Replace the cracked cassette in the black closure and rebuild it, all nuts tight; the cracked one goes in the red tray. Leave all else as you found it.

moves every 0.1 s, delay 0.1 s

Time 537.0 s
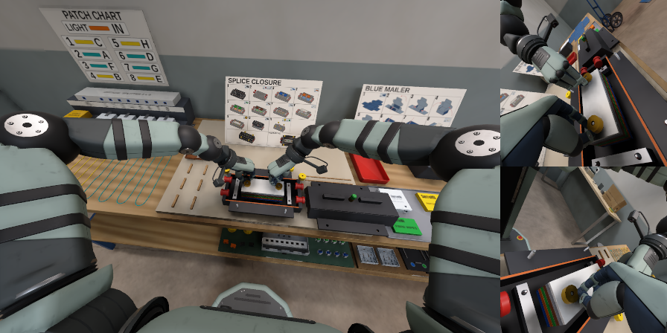C550 R522623334500600500405500468000t509546597i515545602m506538553r492536546e581544288 L495624337501600501406501466000t511467602i513450603m506462553r492464547e418545296 E506549

Rt506508497i503480490
Ri504480489
Rt507509496i504479489 L504499491500501500500
Rt507510495i504478488
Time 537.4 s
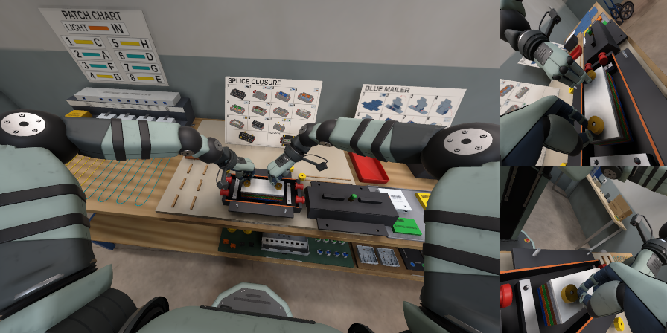C550 R522623334499600500408499460000t508546598i514545603m506538553r492536546e578544289 L495624337500600501409500459000t511466602i514452603m506462553r492464547e418544296 E506549

Rt507509496i504479489 L504500492499501500500
Rt506501499i503486494m500500498r500501499 Lt509479490i504523489
Rt505494503i502494499r500501498
R502499497500500500500t505487505i501502502m500500498 L502499497500500500500
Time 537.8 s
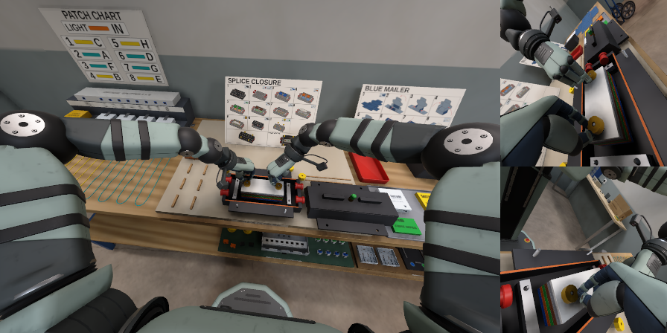C550 R522623334499600500408500460000t508545598i514546604m506538552r492536546e578544289 L495624337501600501409501458000t511466602i514452604m506462553r492464547e418544296 E506549

Rt504488504m500499501r500499502 L502499497
Rm500499504r500499503 Lt504483491i504522488
Rr500499504 Lt503488494
Rt503496502i500498499m500500504r500499503
